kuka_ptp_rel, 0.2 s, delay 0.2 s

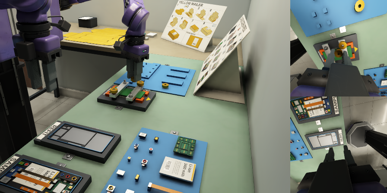R joints 146 71 42 131 74 102 -69, 381 -268 156, 0 0 -100, -100 0 0, 33. L joints 106 22 67 93 -49 -88 154, 501 53 78, -1 1 -100, 90 -44 -1, 27. Torso joints 698. Base. Camera 785 -702 411, -27 85 -46, 95 32 4

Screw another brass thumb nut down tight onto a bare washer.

R: PTP_REL {A1 -0.27, A2 -0.48, A3 0.23, A4 -0.13, A5 0.28, A6 -0.25, A7 0.31}
L: PTP_REL {A1 6.37, A2 -8.72, A3 -10.16, A4 -3.42, A5 12.02, A6 7.42, A7 0.00}
L: GRIP(0.0)
